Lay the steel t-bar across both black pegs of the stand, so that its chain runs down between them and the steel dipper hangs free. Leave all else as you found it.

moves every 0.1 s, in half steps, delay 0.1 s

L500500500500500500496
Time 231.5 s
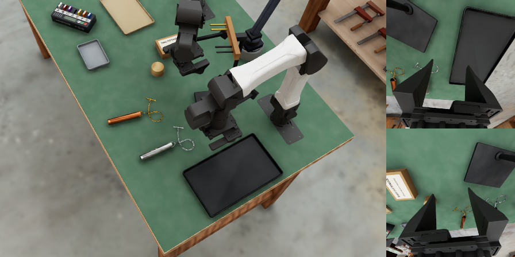C562 R517765452500600505549504413075 L544764387501600501548501412075

L492502501501506508500
L476506502501514523482
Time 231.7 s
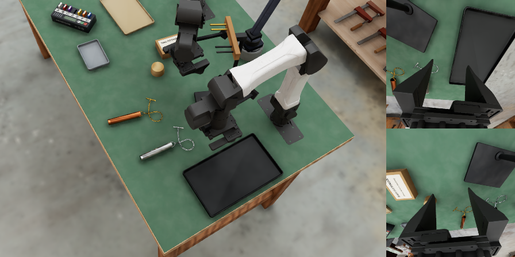C562 R517765452500600505549504413075 L543764387499600501547502412071

L457516511501516536500
L440522521502514541485
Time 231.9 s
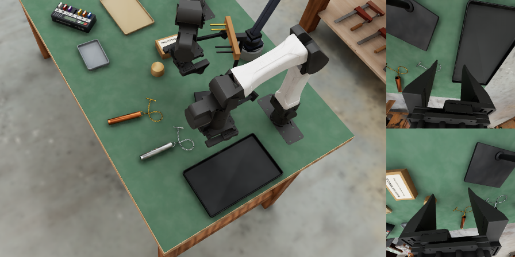C562 R517765452500600505549504413075 L540765388489599502542507410057

L428530527503514544500
L422536530500516544485
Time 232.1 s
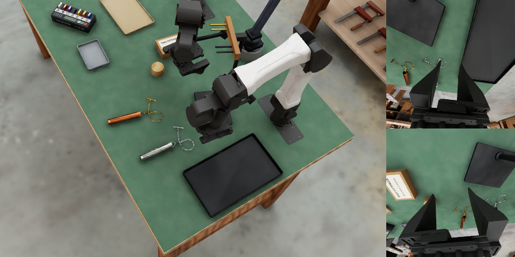C562 R517765452500600505549504413075 L533768390476597504538513408042

L426538530500516544500
L432538532498516543489
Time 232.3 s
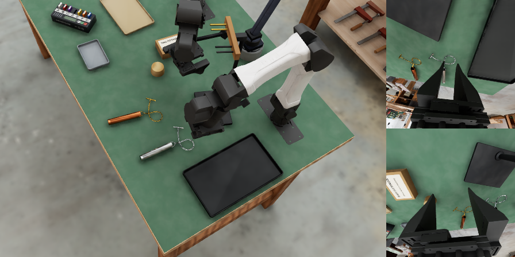C562 R517765452500600505549504413075 L526772392463593505531517406027

L438534534493520540500
L440534535489524536500
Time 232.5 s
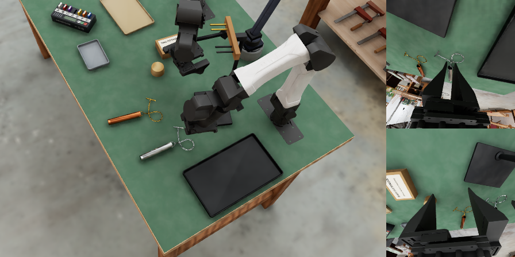C562 R517765452500600505549504413075 L520776395452588506523519405016

L447534536483526530500
L455534534478528524500
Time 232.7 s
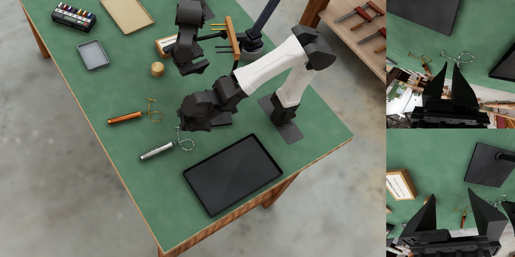C562 R517765452500600505549504413075 L515779398444583506514516402016

L464530529475530517500
L472526524473532513500
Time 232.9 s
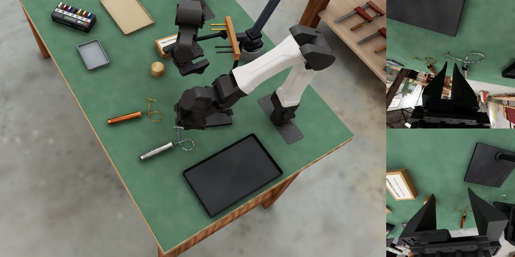C562 R517765452500600505549504413075 L511781401439579505504509401016

L484522515478526506500
L496518509
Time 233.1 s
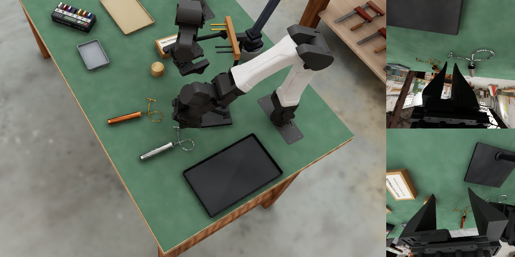C562 R517765452500600505549504413075 L509782403436577504495501400016

L502514504496506499500
hold
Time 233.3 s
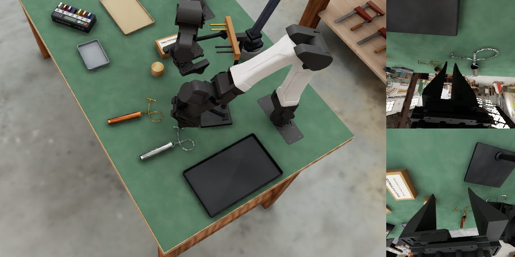C562 R517765452500600505549504413075 L508782403436577504493500400016

L503510502
L504512501501504498500
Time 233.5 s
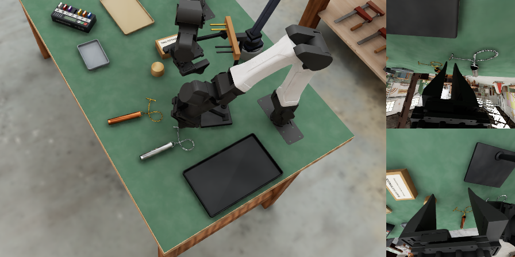C562 R517765452500600505549504413075 L508783403436577504493500400016

L510520500504506498500
L510528503506508499500
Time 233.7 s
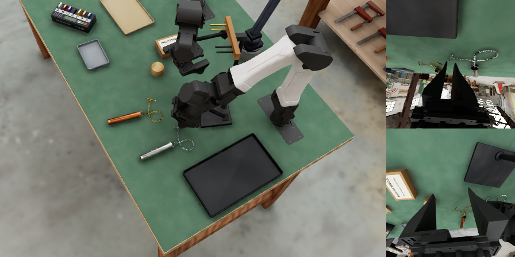C562 R517765452500600505549504413075 L509784403437577506492501400016

L510532500506506499500
L507530497
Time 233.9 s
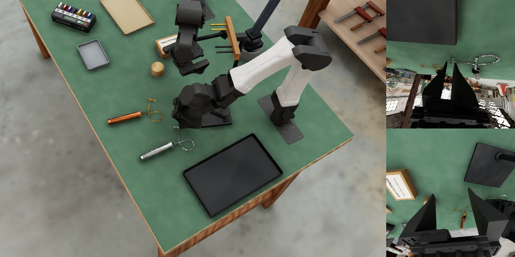C562 R517765452500600505549504413075 L510786403437577509490503401016

L507524497
L504520498
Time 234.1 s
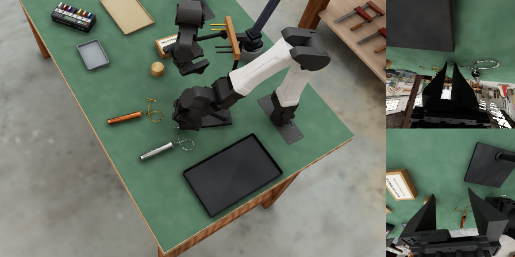C562 R517765452500600505549504413075 L510787403437577510489504401016

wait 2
L504520498498502499484
hold
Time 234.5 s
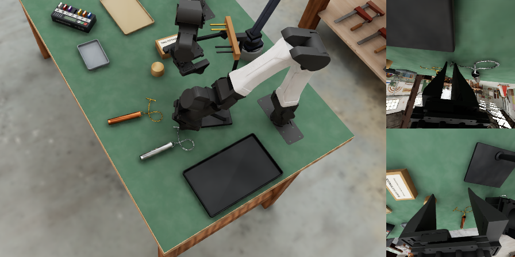C562 R517765452500600505549504413075 L510787403437577510489504401016

hold
hold
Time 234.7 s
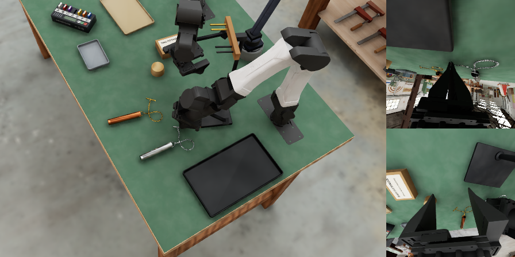C562 R517765452500600505549504413075 L509787403436576509489503401002

hold
hold
L497488498505502504500
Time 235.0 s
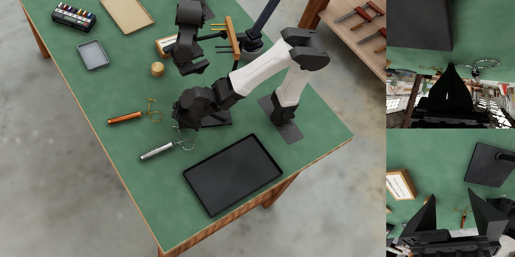C562 R517765452500600505549504413075 L509787403436576509489503401002

L483456493511506513500
L468432489515510521500
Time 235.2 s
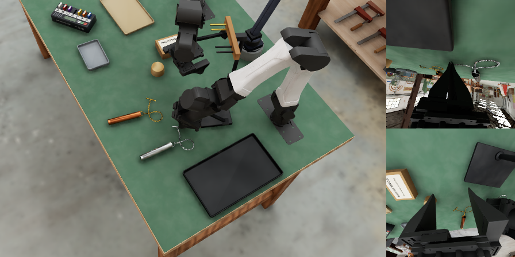C562 R517765452500600505549504413075 L509786402435575512488506401002

L455414487513512529500
L448410487514516532500
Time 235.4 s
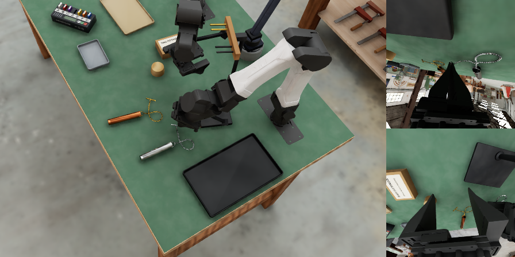C562 R517765452500600505549504413075 L506780402431569519484510402002

L449412488514520532500
L451410489511526533500
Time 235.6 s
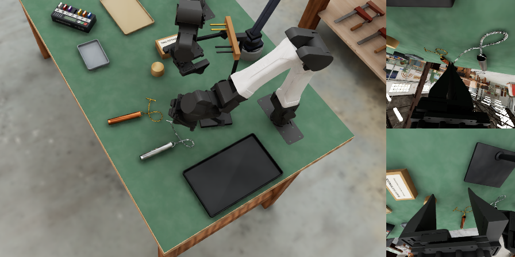C562 R517765452500600505549504413075 L501772401425561526477513404002

L456416493507528532500
L460420493503530530500
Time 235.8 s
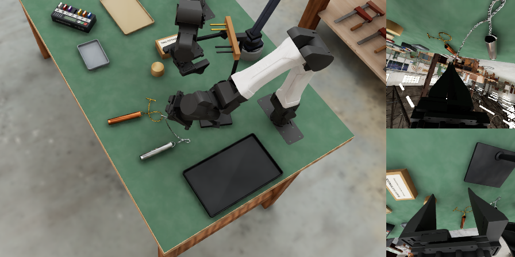C562 R517765452500600505549504413075 L497764400422552534467512406002

L463424493502532528500
L463418493494532528500
